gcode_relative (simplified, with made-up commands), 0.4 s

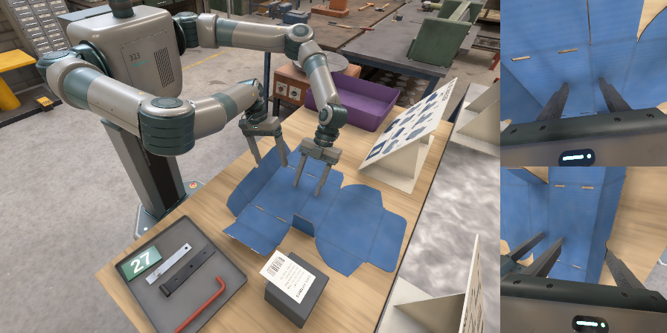R 566 63 80, 36 0 -93, -93 0 -36, 101. L 708 75 19, 0 -43 -90, 100 0 0, 70. Base. Camera 866 -519 694, -40 59 -70, 83 55 -1

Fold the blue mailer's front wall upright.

T1 G91 G1 X27.6 Y-15.8 Z4.7 A-0.3 B-5.6 C0.1 S71.9
T2 G91 G1 X0.0 Y0.0 Z0.0 A0.0 B0.0 C0.0 S70.3
